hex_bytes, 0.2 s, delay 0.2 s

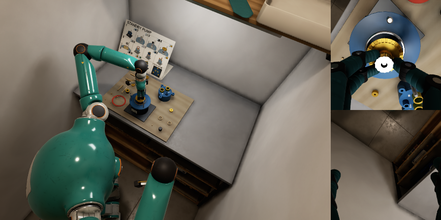R 55 786 183, 0 100 0, -16 0 99, 126, tips 0 -75 146, 12 74 147, -12 74 147. L -49 986 787, 0 100 -1, -13 1 99, 15, tips 0 16 145, 12 -16 146, -12 -15 147. Base. Camera 1145, 9 82 57, 99 -11 0

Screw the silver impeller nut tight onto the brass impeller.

8008008008008008000008008008008008008008008008007F77F57F681280AD9FFF6800800800800800800800800800800800800
